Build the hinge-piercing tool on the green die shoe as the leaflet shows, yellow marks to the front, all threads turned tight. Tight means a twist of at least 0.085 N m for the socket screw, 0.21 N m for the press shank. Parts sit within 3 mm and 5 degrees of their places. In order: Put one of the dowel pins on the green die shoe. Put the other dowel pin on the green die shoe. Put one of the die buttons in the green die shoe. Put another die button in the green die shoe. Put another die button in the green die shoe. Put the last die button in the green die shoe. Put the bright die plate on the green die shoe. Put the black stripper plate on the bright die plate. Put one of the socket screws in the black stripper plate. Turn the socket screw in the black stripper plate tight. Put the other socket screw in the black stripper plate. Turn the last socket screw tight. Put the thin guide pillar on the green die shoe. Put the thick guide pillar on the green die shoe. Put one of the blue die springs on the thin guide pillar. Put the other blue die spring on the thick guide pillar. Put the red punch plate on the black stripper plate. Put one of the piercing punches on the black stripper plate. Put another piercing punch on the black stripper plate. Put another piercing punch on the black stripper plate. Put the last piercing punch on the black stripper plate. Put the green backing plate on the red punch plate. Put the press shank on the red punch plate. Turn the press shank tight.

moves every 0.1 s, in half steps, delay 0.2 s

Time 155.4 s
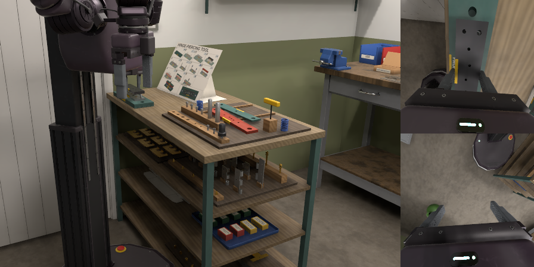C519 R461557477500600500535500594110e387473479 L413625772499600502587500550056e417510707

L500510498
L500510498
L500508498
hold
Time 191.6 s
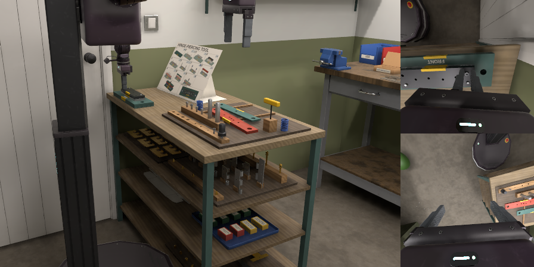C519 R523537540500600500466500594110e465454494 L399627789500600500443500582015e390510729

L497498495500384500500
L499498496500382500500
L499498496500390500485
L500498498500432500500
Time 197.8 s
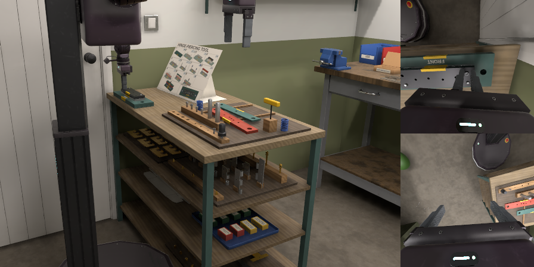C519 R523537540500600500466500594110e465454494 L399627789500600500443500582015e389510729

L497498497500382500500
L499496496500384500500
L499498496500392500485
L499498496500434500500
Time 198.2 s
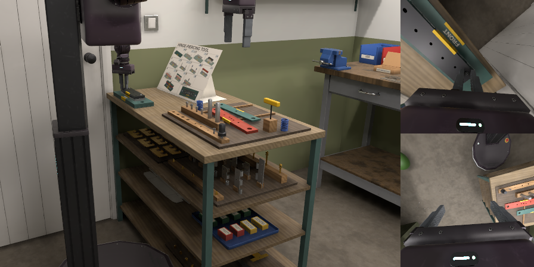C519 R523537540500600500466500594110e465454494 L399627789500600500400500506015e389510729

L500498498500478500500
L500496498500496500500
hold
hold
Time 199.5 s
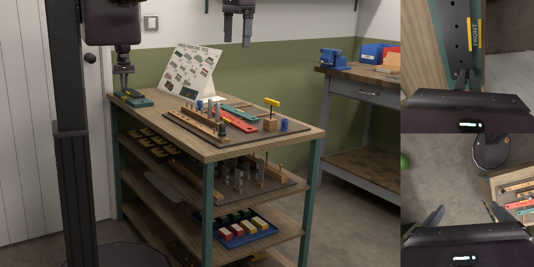C519 R523537540500600500466500594110e465454494 L399627789500600500406500466009e389511729

L499494496500546500500
L499494496500592500500
L499496496500606500500
L497496497500606500500
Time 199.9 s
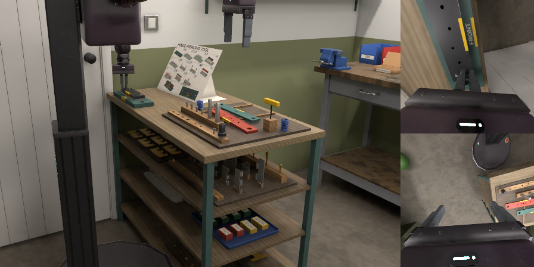C519 R523537540500600500466500594110e465454494 L399627789500600500400500500009e389511729

L497496497500608498500
L497496497500608500500
L497496497502606500500
L497496497502608500500
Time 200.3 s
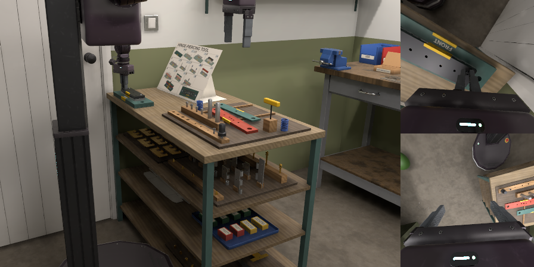C519 R523537540500600500467500594110e465454494 L400627789500600500432500573009e389510729

L497496497500608500500
L497496497500606502500
L498496498502606502500
L498496498502608500500
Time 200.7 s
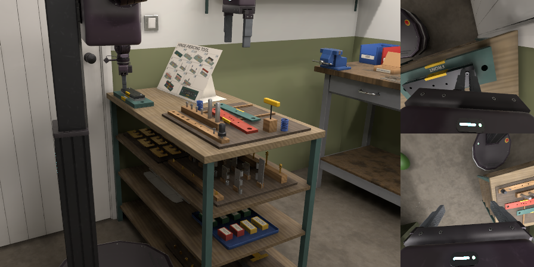C519 R523537540500600500466500594110e465454494 L400627789500600500507500600009e390509729

L498496498500608500500
L498496498500608500500
L498496498502608500500
L498496498502608500500
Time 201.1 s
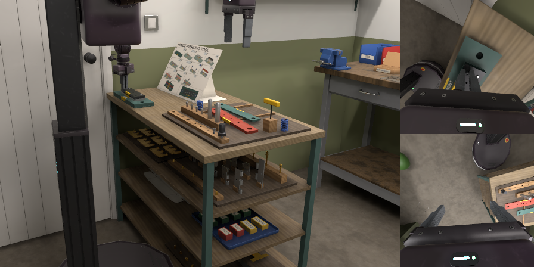C519 R523537540500600500466500594110e465454494 L399627789500600500578500563009e390509729

L498496498500606500500
L498496500500606500500
L498496500502608500500
L498496500502608500500
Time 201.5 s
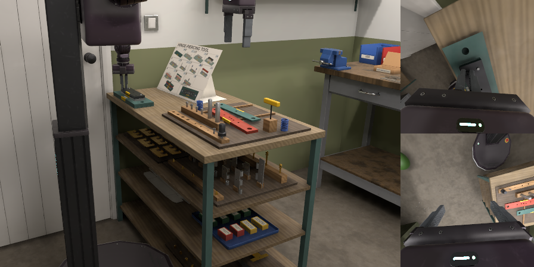C519 R523537540500600500466500594110e465454494 L399627789500600499599500486009e390509729

L498496500502608500500
L498496500500606500500
L498496498500606500500
L498496498502600500500
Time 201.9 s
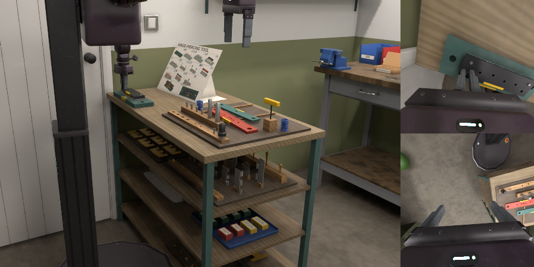C519 R523537540500600500466500594110e465454494 L399627789500600500557500418009e390509730

L498496498502564500500
hold
L500496498500504500500
hold
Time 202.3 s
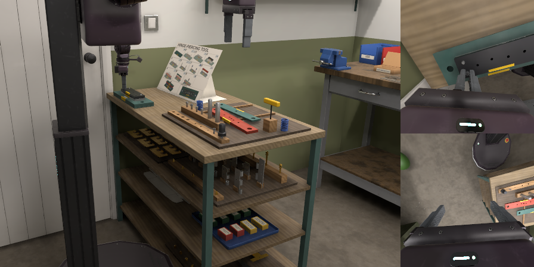C519 R523537540500600500466500594110e465454494 L399627789500600500512500401009e390508730

hold
L500496498500548500500
L500496498500588500500
L498496498500564500500
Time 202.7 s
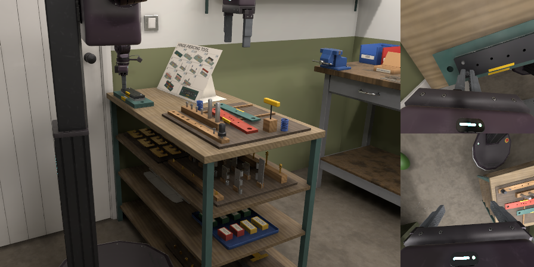C519 R523537540500600500466500594110e465454494 L399627789500600500497500400009e390508730

L500496498502522500500
L500496498502504500500
hold
hold
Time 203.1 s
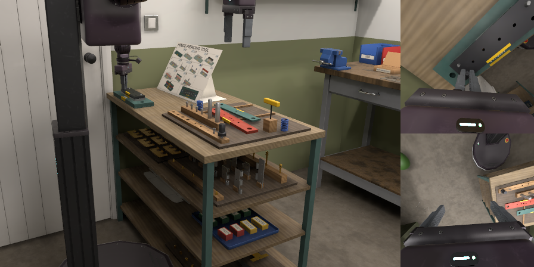C519 R523537540500600500466500594110e465454494 L399627789500600500469500405009e390508730

L500498498500500500511
hold
hold
hold
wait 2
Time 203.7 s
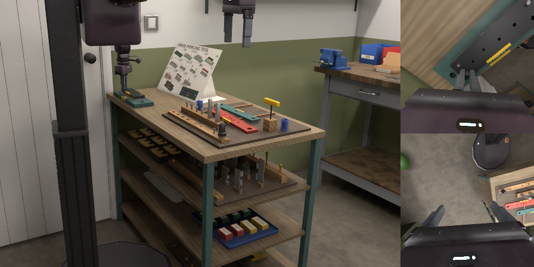C519 R523537540500600500466500594110e465454494 L399627789500600500469500405020e390508730

L497494497
L499476494
L502460491500498500504
L516458472500486500500
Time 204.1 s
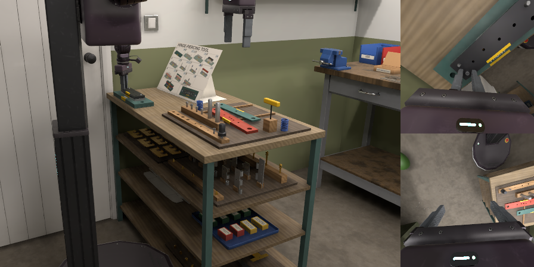C519 R523537540500600500466500594110e465454494 L399625789500600500469500405020e389506730

L535466445500472498500
L551482420500458498500
L564496403500450500500e475474491
L570502396500446500500e482486492
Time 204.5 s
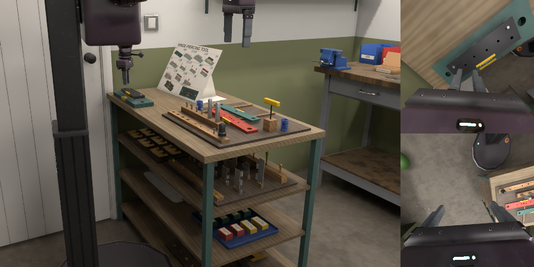C519 R523537540500600500466500594110e465454494 L406618778500600500488500401024e384496728

L570502396500446500500e487494495
L566502395498446500500
L570500396500446498500
L568502394500446500500
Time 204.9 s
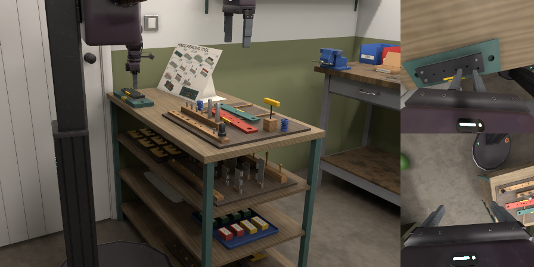C519 R523538540500600500467500594110e465454494 L422619756500600500529500404024e380494727

L568502396500448500500
L571502398500450500500
L570502396498452500500
L568502396498456498500
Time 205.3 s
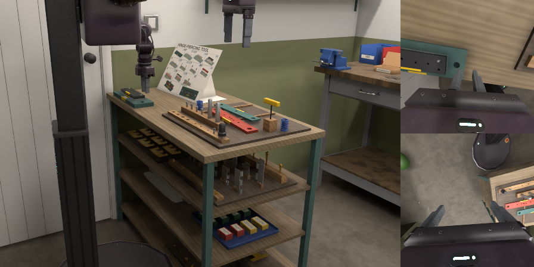C519 R523538540500600500466500594110e465454494 L438619733500600501564501423024e384498728

L568502396500458500500
L567502396500458500500
L568502396500458500500
L568502396500456500500
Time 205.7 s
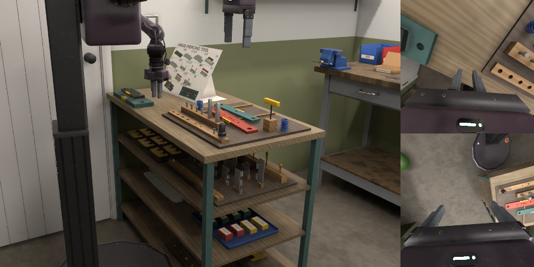C519 R523538540500600500466500594110e465454494 L454620710500600500585500448024e395508731

L570502396500450500500e594564491
L568502396500440500500e602562481
L568502396500434500500
L568502396500432500500
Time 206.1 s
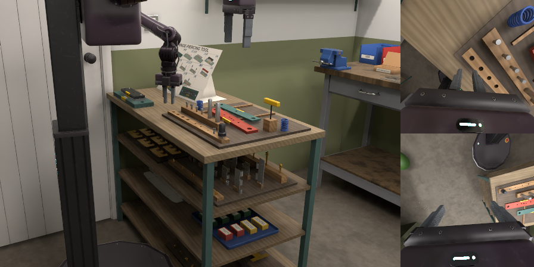C519 R523538540500600500466500594110e465454494 L469621687500600500599500484024e415523729

L568502396500432500500e614542449
L568502396500434500500e627512444
L568502396500436500500e629492437
L567502398500438500500e623482427
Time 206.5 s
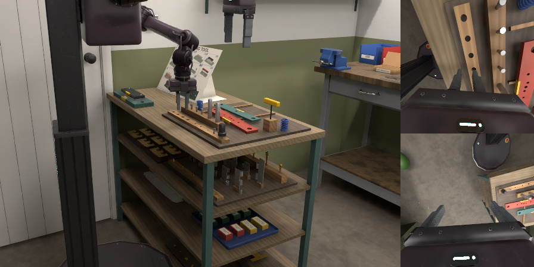C519 R523538540500600500466500594110e465454494 L485622664500600500594500534024e440531718

L567500398500440500500e612482415
L567500398500442498500e592494407
L565502401500444498500e574500403
L557500411500450500500e561496406
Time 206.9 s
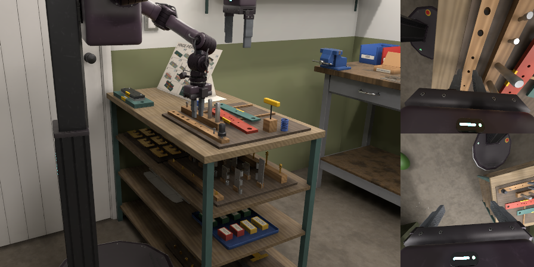C519 R523538540500600500466500594110e465454494 L501622641500600501569500572024e464529700

L548500425500458500500e543500418
L533500447500470498500
L518498469500482498500
L508498488
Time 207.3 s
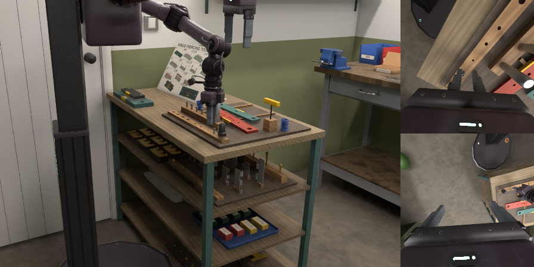C519 R523538539500600500466500594110e465454494 L513623624500600501541499591024e474529682

hold
hold
hold
hold
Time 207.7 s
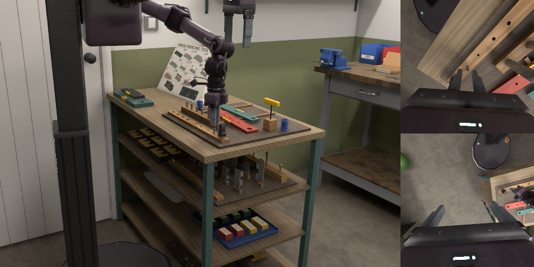C519 R523538540500600500466500594110e465454494 L513623623500600501540499592024e475529680

hold
L497500503
L495500505
hold
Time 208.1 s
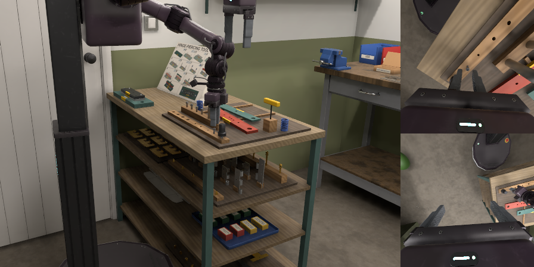C519 R523538539500600500466500594110e465454494 L513623623500600501540499592024e475529680

hold
hold
L498510500
L498520500
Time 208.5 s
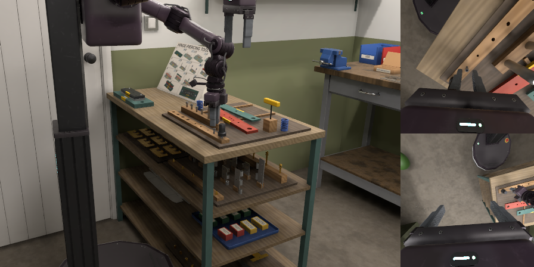C519 R523538540500600500466500594110e465454494 L513623623500600501540499592024e475530681

L496520501
L497516503500498500476
hold
hold
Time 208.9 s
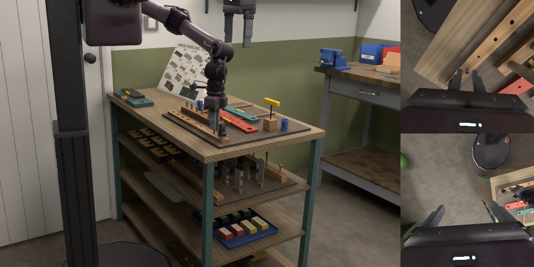C519 R523538540500600500466500594110e465454494 L513627623500600501539499592024e474531680

hold
L498500502
hold
L498498500
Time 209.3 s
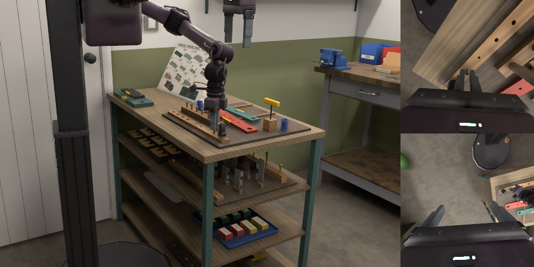C519 R523538540500600500466500594110e465454494 L513628623500600501539499592009e474532680

L498488500
L497474503
L495462505
L492456508e508468517
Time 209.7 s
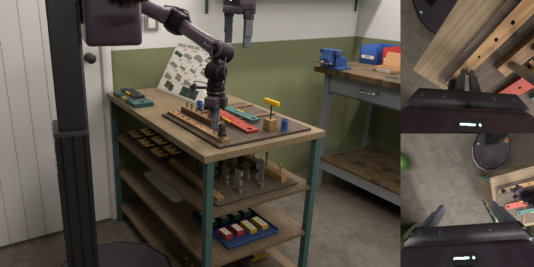C519 R523538540500600500466500594110e465454494 L513625624500600501539499592009e474531681

L478460530500488500500e503456538
L458470557500474500500e488456564
L440484579498464500500e464478584
L430494596498458500500e442494595
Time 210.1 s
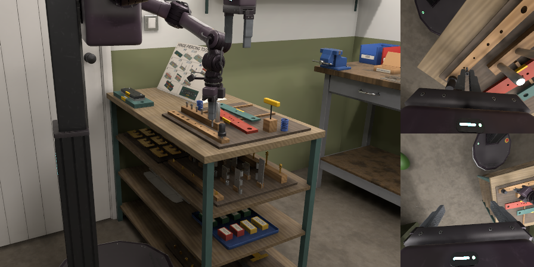C519 R523538539500600500466500594110e465454494 L509617630501600501530499595009e473523690

L423500602500454502500
L425500601500454502500
L427498601500454500500
L427498601500456500500
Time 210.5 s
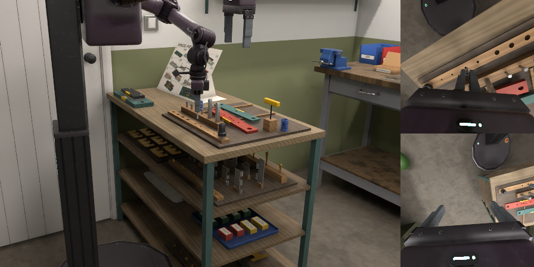C519 R523538540500600500466500594110e465454494 L493616652500600500496500600009e458522711

L425500601500456500500e396478567
L425500601500454500500e388476557
L427498601500454500500
L427500601500456500500
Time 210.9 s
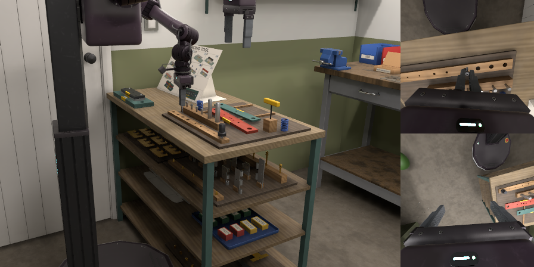C519 R523538540500600500466500594110e465454494 L477616674500600500462500593009e433518726

L425500601500456500500
L427498601500454500500
L427498601500454500500
L427500601500456500500
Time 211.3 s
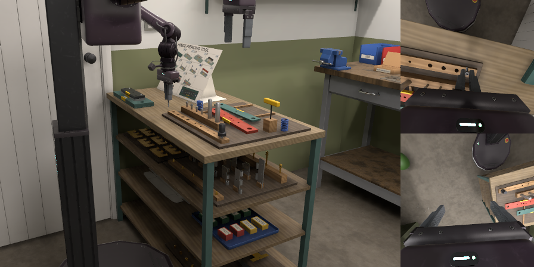C519 R523538540500600500466500594110e465454494 L461616696500600500433500574009e406510732

L426500599500456500500
L427498601500454500500
L426498599500454500500
L426498599502454500500
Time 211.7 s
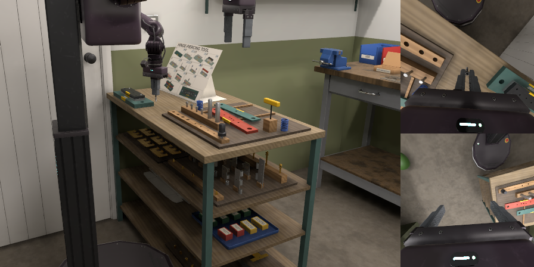C519 R523538540500600500466500594110e465454494 L443616722500600500409500542009e387501729

L428498599502456500500e457480483
L430498596500456500500e463492484
L438498586500460500500
L446498570500468500500
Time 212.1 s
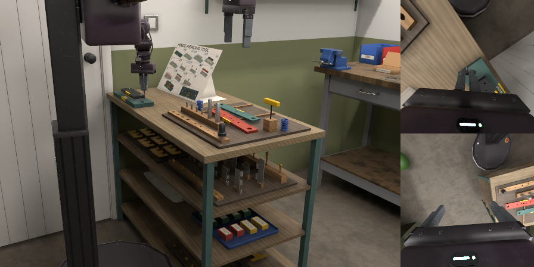C519 R523538540500600500466500594110e465454494 L429616741500600500401500513009e376496725

L460498550502478500500
L476498530502486500500
L489498513
L497498503500498502500
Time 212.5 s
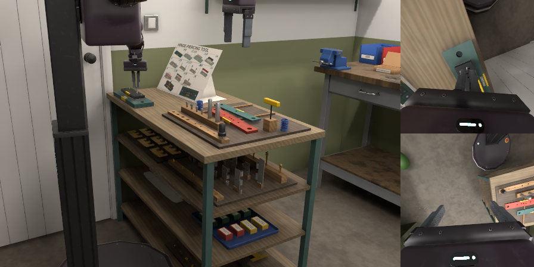C519 R523537540500600500466500594110e465454494 L420616753501600500400501495009e374495724

hold
L500498498500500500500
L500500498
L497508497500506500500
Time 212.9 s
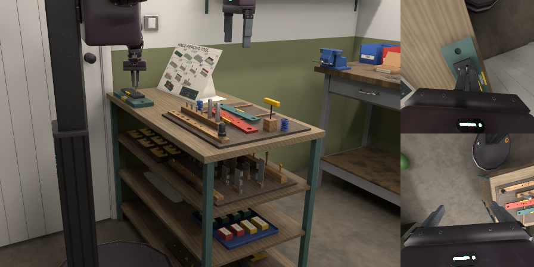C519 R523538540500600500466500594110e465454494 L420616754500600500400500494009e375495724

L497516497500512500500
L499518496500510500500
L500516498
L500518498
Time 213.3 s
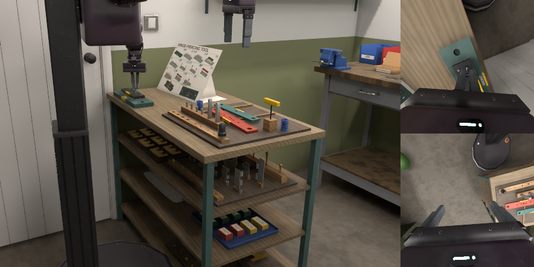C519 R523537540500600500466500594110e465454494 L420619754500600500400500500009e376496725

L498524498
L498526498
L500522498
L500512498
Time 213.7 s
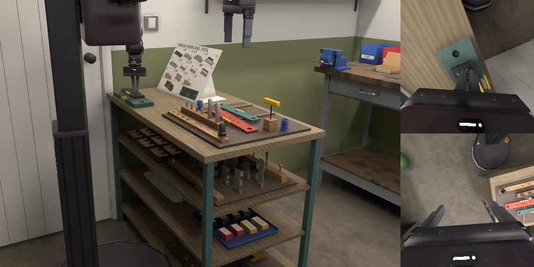C519 R523537540500600500466500594110e465454494 L420624754500600500400500500008e380498726

hold
L498504498
hold
hold
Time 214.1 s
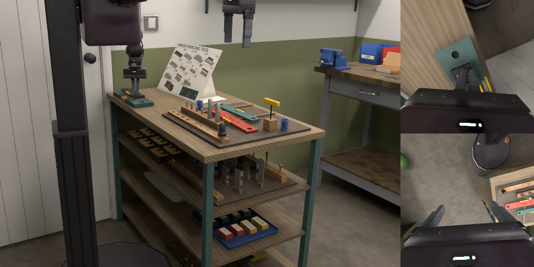C519 R523538540500600500466500594110e465454494 L420625754500600500400500500008e380498727

L498502498
L498500500500508500500
L498498500500550500500
L498500500500594500500
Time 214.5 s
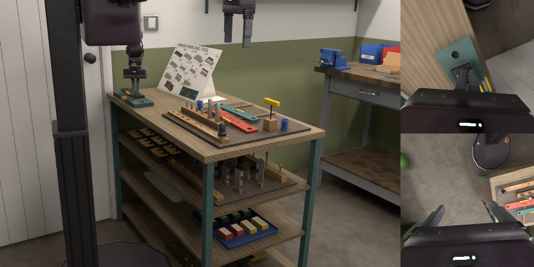C519 R523538540500600500466500594110e465454494 L420625754500600500400500502008e380498727

L498500500500612500500
L498500500502616500500
L496500501502618500500
L496500501500618500500
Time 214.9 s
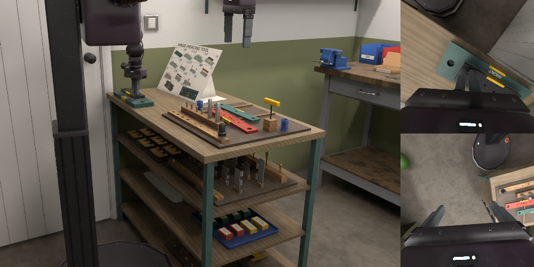C519 R523538540500600500466500594110e465454494 L420625754500600500431500573008e381497727

L496500501500616500500
L496500501502616500500
L497500503502616502500
L495500503502618502500
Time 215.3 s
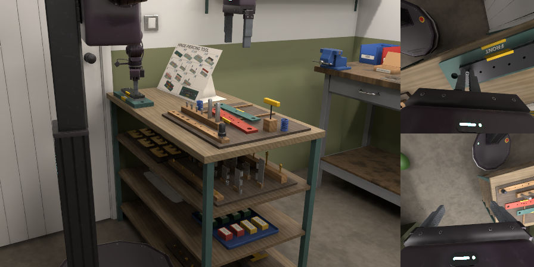C519 R523538540500600500466500594110e465454494 L420625753501600500514500599008e381497727

L495500503502618500500e496504501
L495500505502616500500
L497500505502616500500
L497500505502616500500
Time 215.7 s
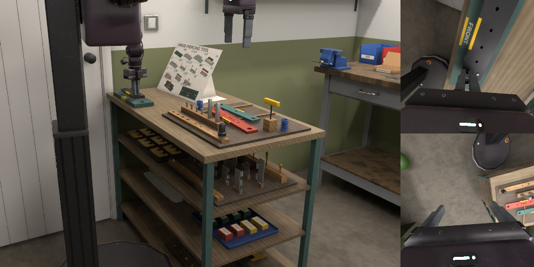C519 R523538540500600500466500594110e465454494 L420626753500600499586500551008e381497727

L497500507502616500500
L497500507502616500500
L499500506502618500500
L499500506502618500500
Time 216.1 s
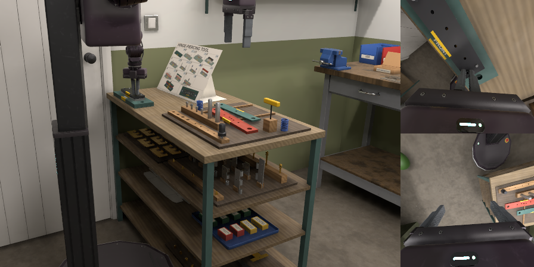C519 R523538540500600500466500594110e465454494 L420626753500600499594500465008e382497727

L499500506502616498500
L499500504502616498500
L501500504502616500500
L501500504502618500500
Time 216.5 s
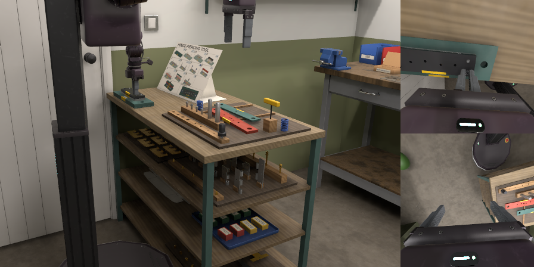C519 R523538540500600500466500594110e465454494 L419626753500600499531499405008e382496727

L501500504502618498500e496504501
L500500502502608498510
L500500502502566500507
L500500502500524500500
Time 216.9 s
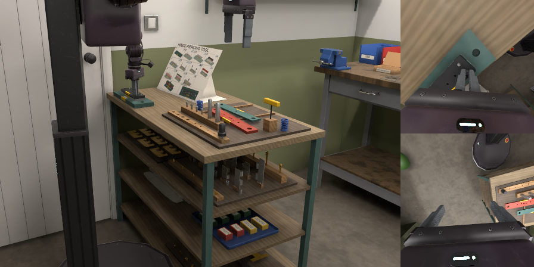C519 R523538540500600500466500594110e465454494 L419626754500600500447500415008e382496727

hold
hold
hold
hold
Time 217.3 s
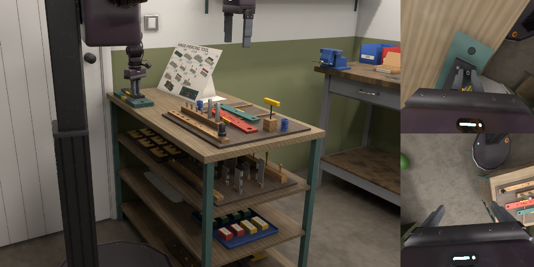C519 R523537540500600500466500594110e465454494 L420626754500600500438500421015e382497728

hold
hold
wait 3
L501498494
hold
